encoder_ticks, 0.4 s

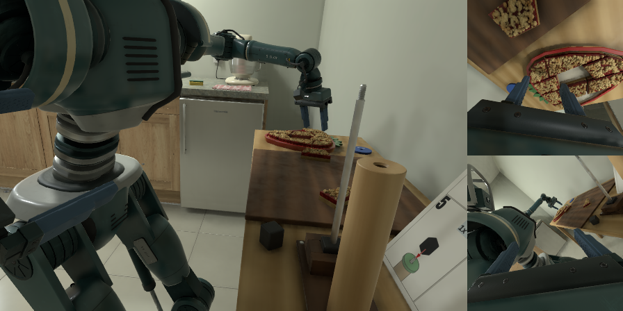R joints -32 24 60 129 -35 103 -22, 181 -292 221, 17 98 0, 79 -14 -60, 110. L joints 54 89 -59 108 -107 76 -105, 412 495 87, 23 17 -96, -80 60 -8, 61. Torso joints 405. Base. Camera 397 -499 314, -23 91 -34, 96 26 5
1685,2317,2733,3512,1650,3223,1803,110,2657,3057,1376,3276,832,2911,857,61,405,0,0,2048

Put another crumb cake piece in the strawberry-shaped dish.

1685,2317,2733,3512,1650,3223,1803,110,2668,3012,1389,3292,848,2966,709,61,405,0,0,2048
